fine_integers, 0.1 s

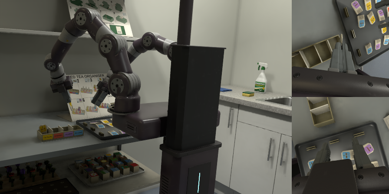R 499 100 149, 3 56 -83, 99 -10 -3, 50. L 461 270 186, 26 -44 -86, -50 -82 27, 1. Base. Camera -887 774 475, 79 -58 -18, -58 -81 5
49895,9984,14918,-19845,-17784,-5750,5012,46116,27046,18557,26317,-6396,5259,128,0,0,0

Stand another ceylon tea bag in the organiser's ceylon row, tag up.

50566,6066,13215,-23940,-14905,-3252,5012,45809,31108,17845,26275,-12016,4122,0,4,1,2
